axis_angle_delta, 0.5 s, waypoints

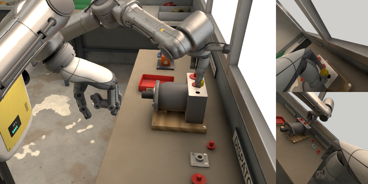R 435 -201 263, 0 0 -100, 100 9 0, 27, tips 14 21 134, 17 81 135, 7 47 80, -11 43 72. L 742 50 195, 0 0 -100, -41 -91 0, 11, tips 15 -31 134, 16 -68 135, 7 -48 68, -11 -47 60. Base. Camera 506 -654 595, 3 85 -53, 100 -4 -1

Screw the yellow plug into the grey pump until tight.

right position: 0.0 0.0 0.0; gripper: 2.7; thumb: 0.0 0.0 0.0; index: 0.0 0.0 0.0; middle: 0.0 0.0 0.0; ring: 0.0 0.0 0.0
left position: -0.1 0.0 -0.7; rotation: -0.16 0.98 0.07 0.2; gripper: 0.0; thumb: 0.0 -2.4 -0.8; index: 0.4 2.3 -0.9; middle: 0.0 0.0 0.1; ring: 0.0 0.0 0.0
base: 0.0 0.0 0.0
